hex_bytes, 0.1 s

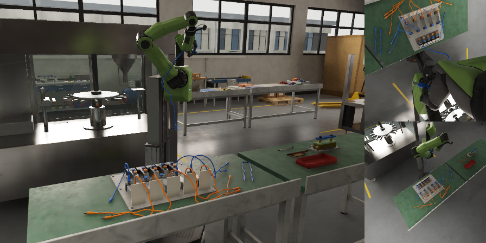R 70 19 1819, 33 45 83, -50 83 -25, 0, tips 18 35 106, 19 56 107, 7 45 62, -11 44 55. Base. Camera 1629, 0 24 97, 100 -1 0

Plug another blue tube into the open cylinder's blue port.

84D80D8177EB86F8D5FFF800800800800800800800800800800800800800800800
